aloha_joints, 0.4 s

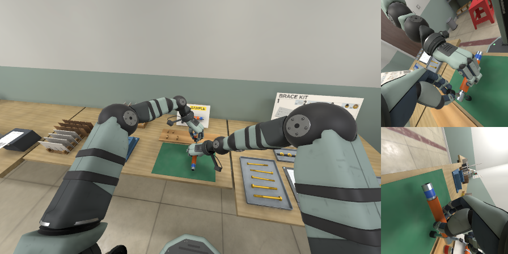R joints 125 -4 20 100 -21 2 -85, 508 46 57, 39 6 -92, -6 100 4, 15, tips 13 25 105, 18 53 105, 3 53 105, -10 50 102. L joints 112 6 24 56 -29 -66 -79, 566 50 115, 0 0 -100, 34 94 0, 9, tips 13 -27 104, 20 -49 105, 5 -49 105, -8 -36 48. Torso joints 675. Base. Camera 137 13 612, 71 11 -69, 15 -99 0
[1.957, 0.111, 0.411, 0.971, -0.500, -1.146, -1.381, 0.11, 0.013, -0.027, 0.104, 0.020, -0.049, 0.105, 0.005, -0.049, 0.105, -0.008, -0.036, 0.048, 2.186, -0.065, 0.351, 1.750, -0.375, 0.029, -1.486, 0.19, 0.013, 0.025, 0.105, 0.018, 0.053, 0.105, 0.003, 0.053, 0.105, -0.010, 0.050, 0.102, 0.675, 0.000, 0.000, 0.000]

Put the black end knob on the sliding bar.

[1.956, 0.107, 0.412, 0.971, -0.498, -1.142, -1.379, 0.00, 0.014, -0.034, 0.103, 0.019, -0.044, 0.103, 0.005, -0.046, 0.104, -0.008, -0.035, 0.048, 2.188, -0.064, 0.351, 1.751, -0.375, 0.029, -1.486, 0.01, 0.013, 0.046, 0.097, 0.017, 0.040, 0.101, 0.003, 0.048, 0.103, -0.009, 0.047, 0.102, 0.675, 0.000, 0.000, 0.000]
